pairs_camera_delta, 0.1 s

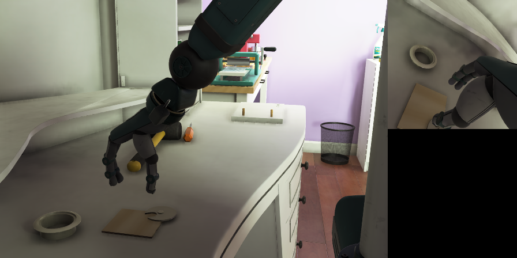R -107 91 727, 0 97 25, -87 -13 47, 61, tips 15 9 125, 21 84 126, 4 85 125. Camera 351, 0 -97 -25

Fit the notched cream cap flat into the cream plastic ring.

position x=+17 y=+8 z=+5 rotation rx=+0.0 ry=+1.0 rz=+0.0 grip=+1 thumb thumb_x=+0 thumb_y=+0 thumb_z=+0 index index_x=+0 index_y=+0 index_z=+0 middle middle_x=+0 middle_y=+1 middle_z=+0
